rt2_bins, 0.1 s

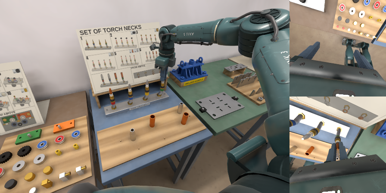R 575 -347 958, 0 0 -100, 51 -86 0, 11. L 314 363 1067, 0 0 -100, 0 -100 0, 110. Base. Head -24 41. Camera 107 -35 1314, 69 -31 -66, -41 -91 0

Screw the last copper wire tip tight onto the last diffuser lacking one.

0 128 128 128 128 128 172 198 128 128 128 128 128 128 0 128 128 128 128 128
